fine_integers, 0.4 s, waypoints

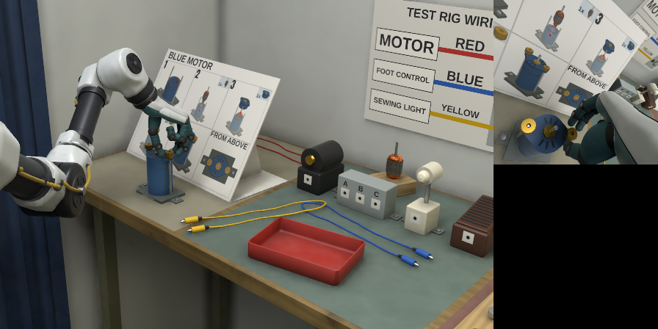R 626 -326 979, 0 1 -100, 53 -85 -1, 21, tips 15 28 125, 24 64 125, 6 65 125, -10 40 62, -21 39 56. Base. Camera -661 -599 1477, 92 7 -38, 9 -100 2
62644,-32606,97880,-30116,-8584,-72,2139,1517,2823,12462,2379,6423,12499,586,6502,12498,-975,3989,6155,-2145,3912,5569,0,0,0

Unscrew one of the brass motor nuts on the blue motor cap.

62710,-32558,97918,-31318,2464,43,1124,1504,3258,12437,2373,5881,12504,585,5939,12504,-965,4021,6617,-2119,3922,5952,1,-1,3
